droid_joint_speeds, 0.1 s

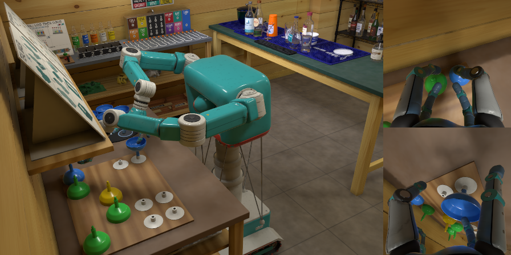R joints 108 33 -83 101 77 -73 -10, 488 14 110, 45 13 -89, -27 96 0, 96, tips 0 -57 123, 91 0 113, 0 52 125, -96 0 108. L joints 93 39 -72 69 -117 51 -4, 727 106 148, 72 -24 -65, 21 -82 54, 36, tips 0 25 123, 25 0 123, 0 -24 123, -24 0 123. Torso joints 319. Base. Camera 796 1289 871, -37 -79 -49, -89 45 -5

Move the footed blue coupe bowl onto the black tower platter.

[0.07, -0.35, 0.03, -0.22, -0.01, -0.06, 0.13, 0.21, 0.000, 0.000, 0.000, 0.000, 0.000, 0.000, 0.000, 0.000, 0.000, 0.000, 0.000, 0.000, 0.00, 0.01, 0.00, 0.02, -0.01, 0.01, 0.02, 0.71, 0.000, 0.000, 0.000, 0.000, 0.000, 0.000, 0.000, 0.000, 0.000, 0.000, 0.000, 0.000, 0.000, 0.000, 0.000, 0.00]
